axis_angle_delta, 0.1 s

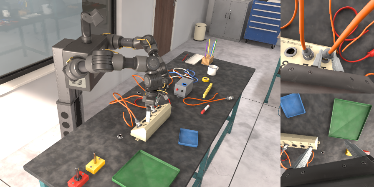R 564 -387 289, 0 0 -100, 0 -100 0, 110. L 540 32 107, -21 8 -98, 35 94 1, 28. Base. Camera 727 -1525 1091, -17 84 -51, 97 22 4

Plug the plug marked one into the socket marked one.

right position: 0.0 0.1 0.1
left position: 0.2 0.0 -0.3; rotation: -0.30 -0.95 -0.07 6.2; gripper: 0.0
